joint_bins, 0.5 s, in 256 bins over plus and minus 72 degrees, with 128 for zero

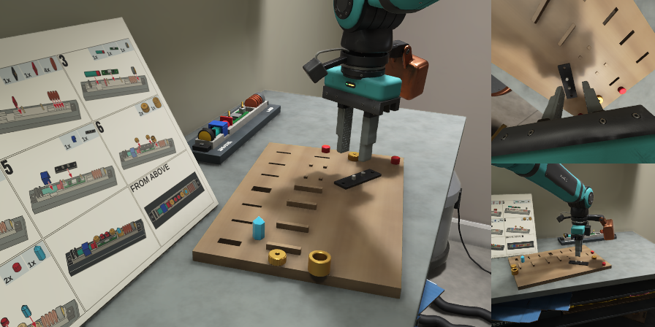R joints 29 -1 115 0 66 73, 550 -273 66, 0 0 -100, 98 -22 0, 34. Camera 218 395 358, 58 -71 -40, -77 -64 1

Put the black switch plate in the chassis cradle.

128 128 130 128 125 128 79
